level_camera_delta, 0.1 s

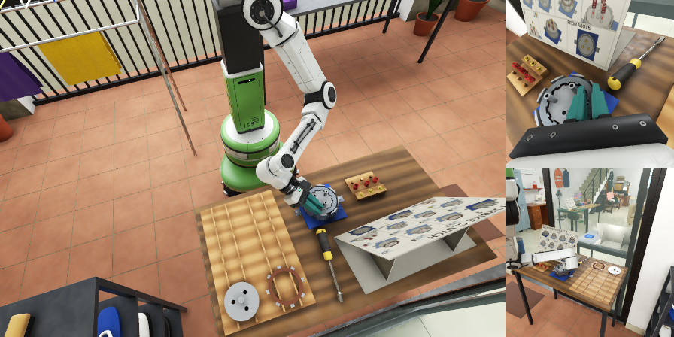R 166 822 376, 72 59 -37, -46 0 -89, 13. Base. Camera 884, -6 83 56, 100 7 0

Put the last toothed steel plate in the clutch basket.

R500500500500500500515 B500500500
